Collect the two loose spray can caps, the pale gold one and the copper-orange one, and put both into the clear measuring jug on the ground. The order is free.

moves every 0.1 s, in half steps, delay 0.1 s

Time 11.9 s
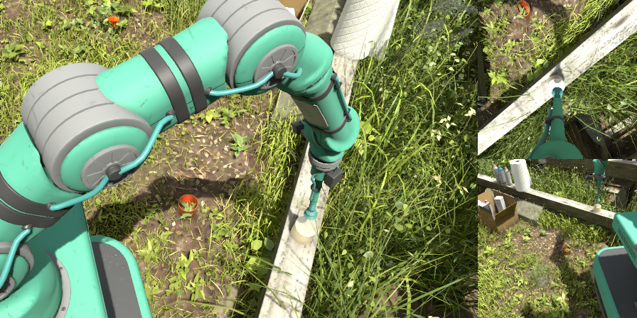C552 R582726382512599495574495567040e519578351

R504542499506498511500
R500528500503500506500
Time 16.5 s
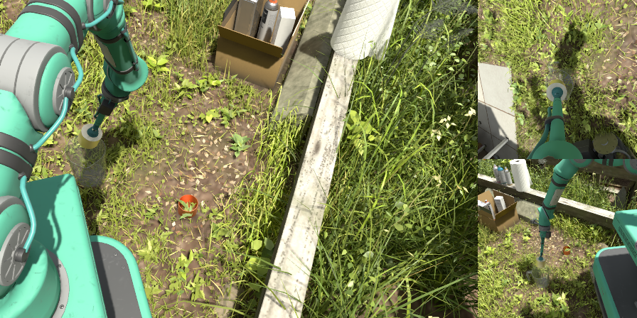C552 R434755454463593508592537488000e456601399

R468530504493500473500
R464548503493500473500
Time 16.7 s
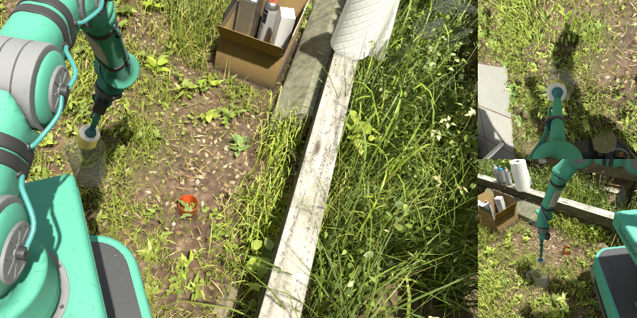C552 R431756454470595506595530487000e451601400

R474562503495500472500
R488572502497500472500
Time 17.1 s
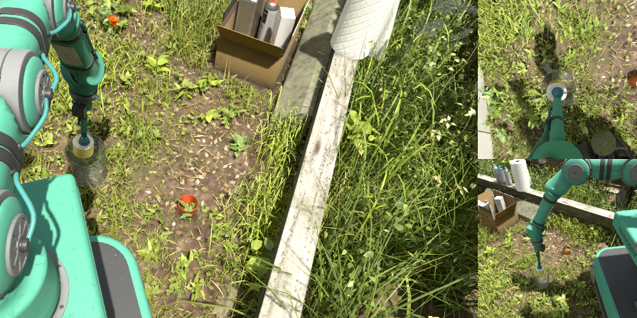C552 R426770455491600501599509487000e437613401

R502596500500500490500
R500592500
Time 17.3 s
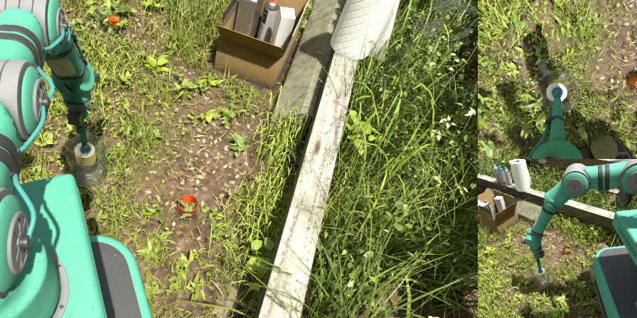C552 R426783455500600499599500487000e432630400

R500582500
R502564500
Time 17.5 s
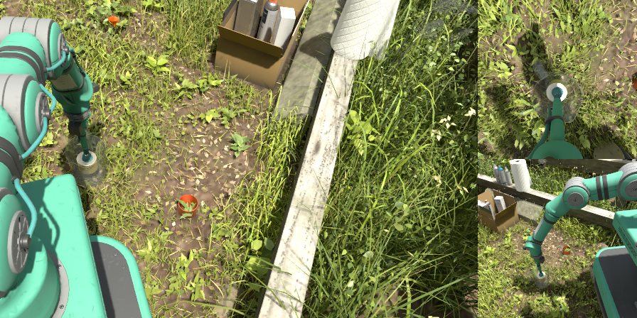C552 R426791455501600499599499487000e432636400

R502544500
R500528502
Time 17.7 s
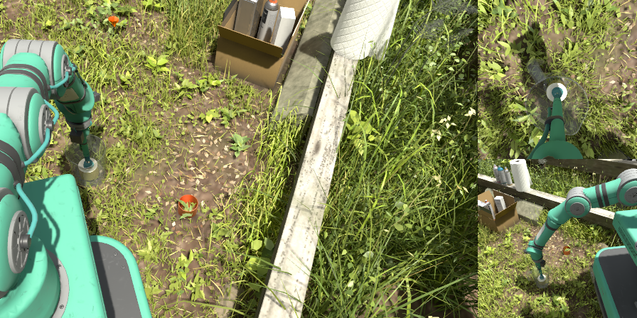C552 R426798454501600499599499487000e433645398

R500518500
hold
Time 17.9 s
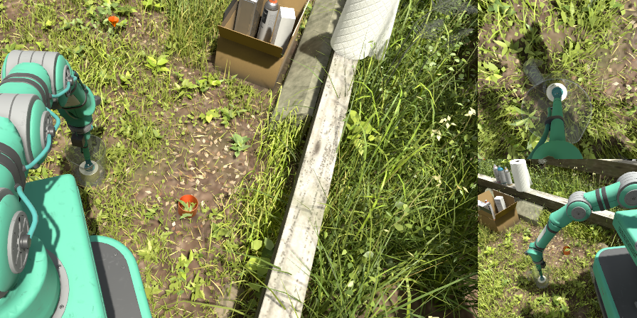C552 R426801455500600500599500487000e433648397

R499508496
hold
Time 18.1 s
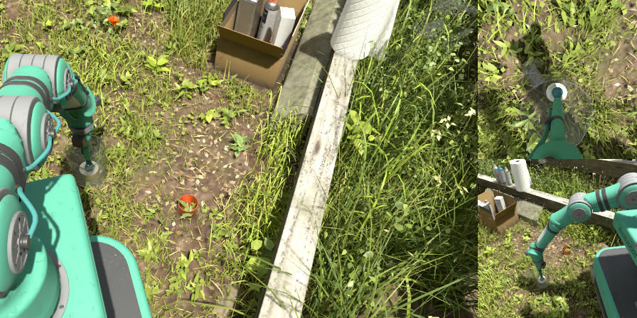C552 R426802455500600500599500487000e433650396

hold
R499506496498500500530
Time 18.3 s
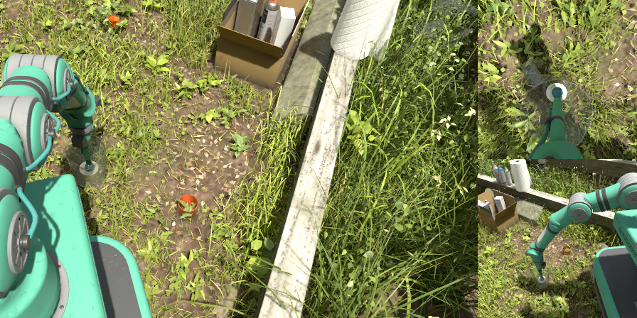C552 R426802455500600500599500487000e433650396

hold
hold
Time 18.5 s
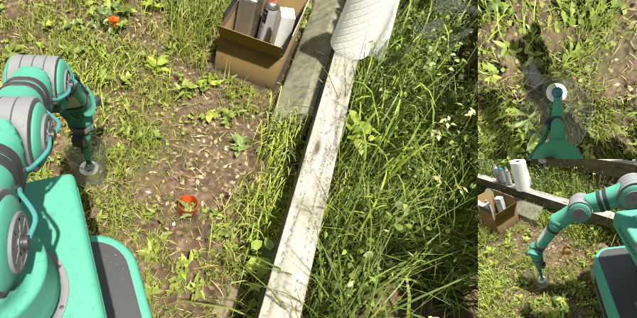C552 R426802455500600500599500487000e433650396

hold
hold
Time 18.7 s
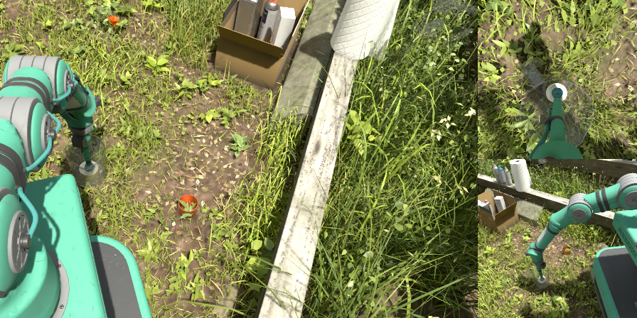C552 R426803454500600499599500487040e433651396

hold
R500492500
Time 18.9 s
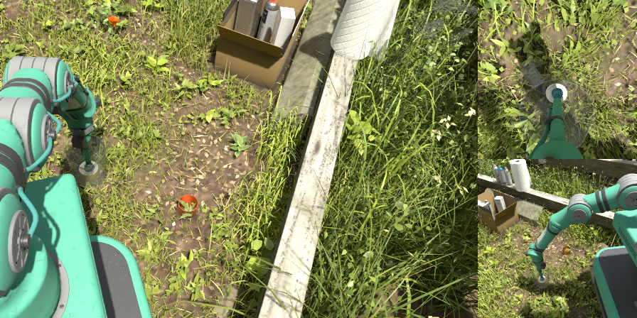C552 R426803454500600499599500487040e433651396

R500478500
R500458500
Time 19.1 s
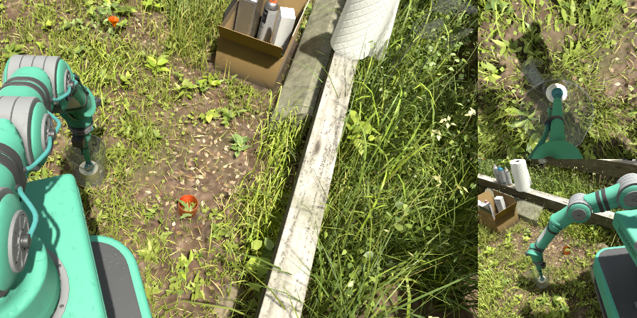C552 R426801454500600499599500487040e433648397

R500432502
R500410502
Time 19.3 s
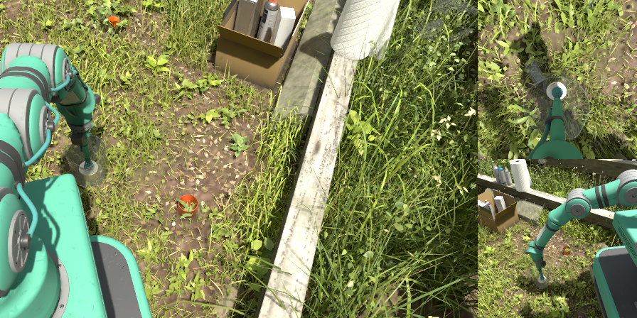C552 R426797454500600500599500487040e433645398

R500400500
R506398497
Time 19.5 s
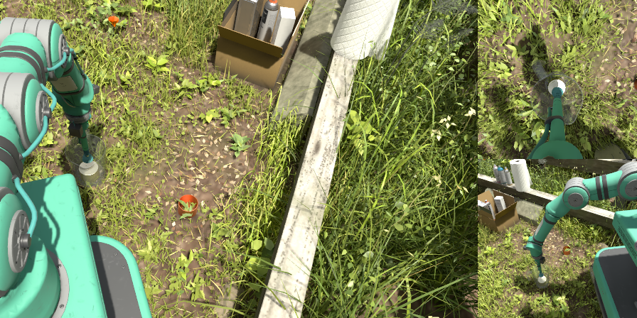C552 R426787454500600500599500487040e432634400

R529408493
R556428483
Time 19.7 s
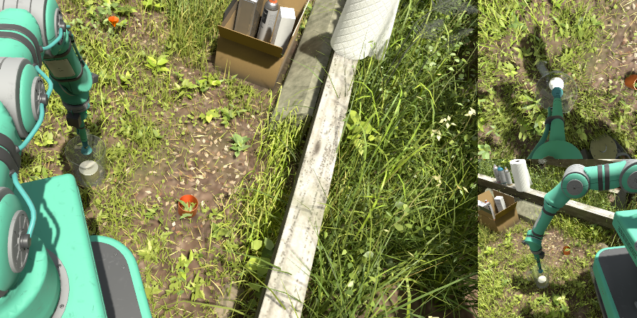C552 R427776454500600500599500487040e433621401

R579456475
R594480472
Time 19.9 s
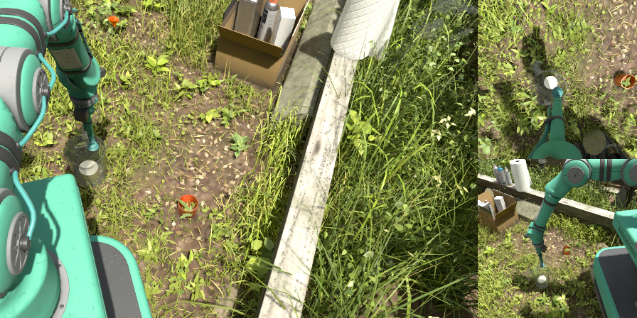C552 R438768451500600500599500487040e440609401

R598498469
R598506469
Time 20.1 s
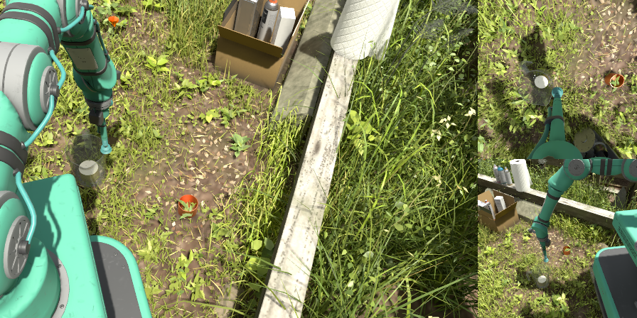C552 R449768448500600500599500487040e447607401

R600512469
R598516469
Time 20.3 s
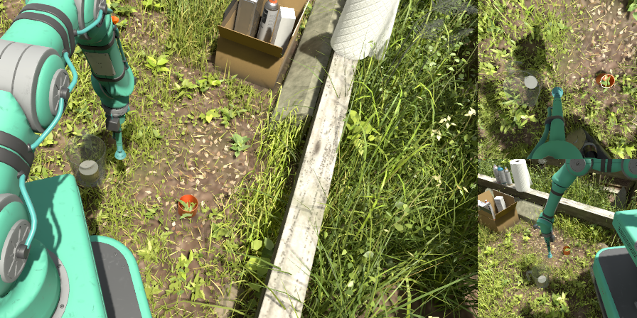C552 R457769445500600499599500487040e451607400

R596518472
R596524472
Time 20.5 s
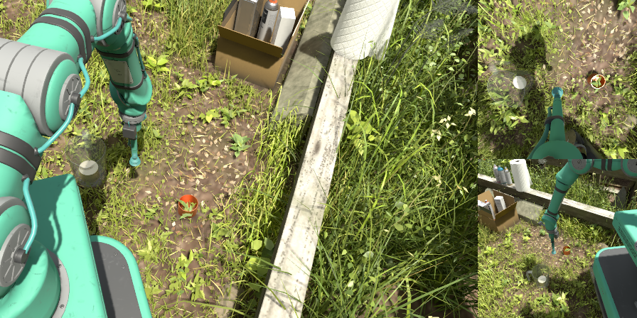C552 R468771442500600499599500487040e459608399

R596528472
R596530470
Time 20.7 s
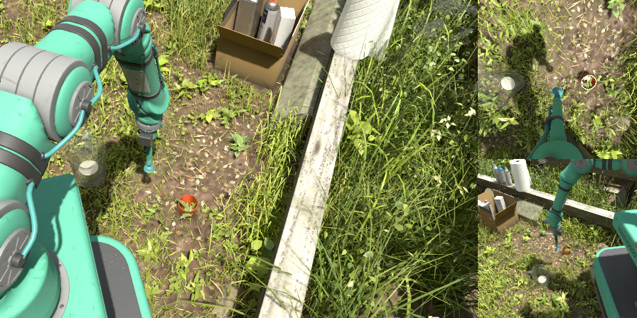C552 R479774439499600499599500487040e466611398

R594532470
R589534473
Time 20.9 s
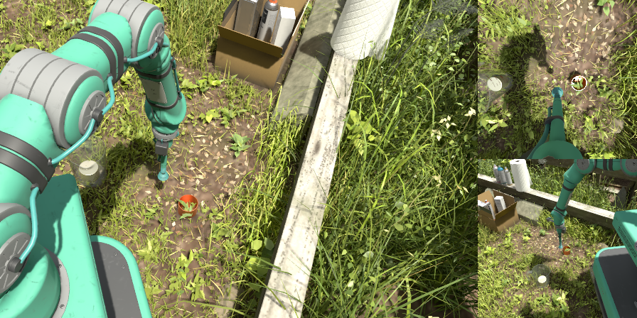C552 R492779435499600499599500487040e478616395

R581534475
R569532479
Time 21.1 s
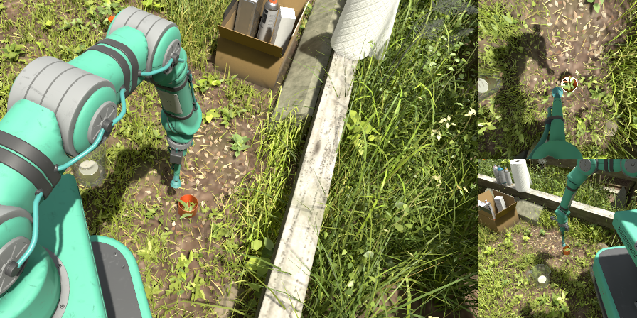C552 R499782433499600499599500487040e481618394

R548524485502500498500
R527512493
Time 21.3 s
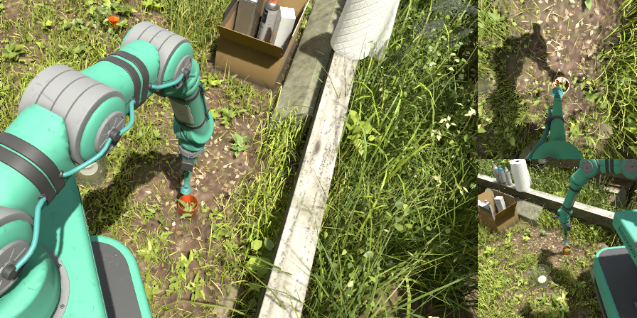C552 R506786430499600499599500487040e486623391

R512504498
R504498499
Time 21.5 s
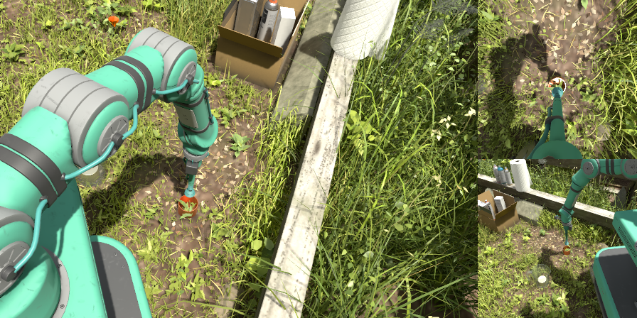C552 R509787430500600500599500487040e488625390

hold
hold
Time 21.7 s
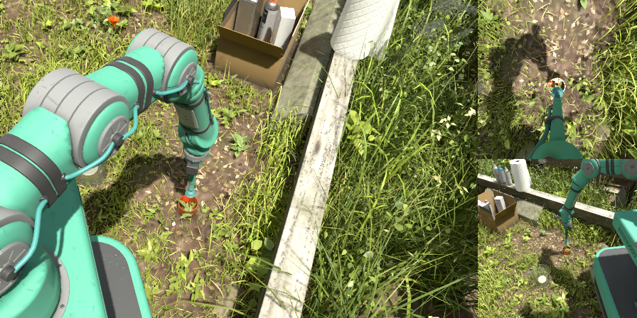C552 R509787430500600500599500487040e488625390

R498510500
R496524501
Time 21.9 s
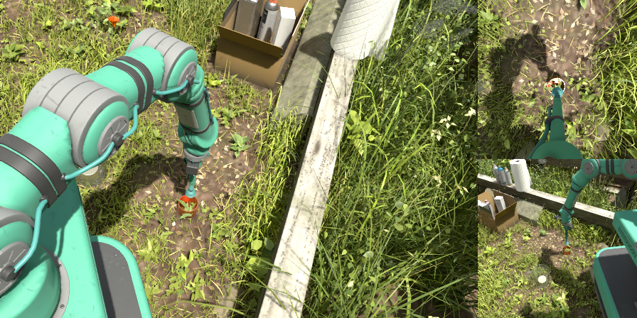C552 R509787430500600500599500487040e488625390

R496544501
R498560502
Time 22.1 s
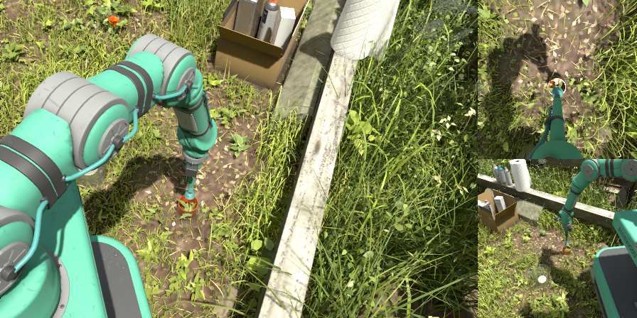C552 R508793430500600499599500487040e488631390

R500572498
R500574498502500500460
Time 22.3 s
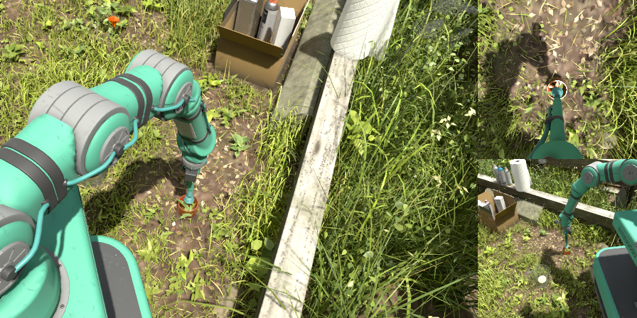C552 R508799430500600499599500487040e487636389

R500562500
R500544500
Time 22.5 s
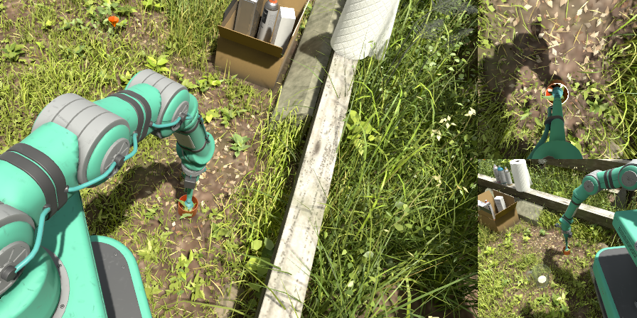C552 R508807430500600499599500487040e487645387

R500528502
R500518502
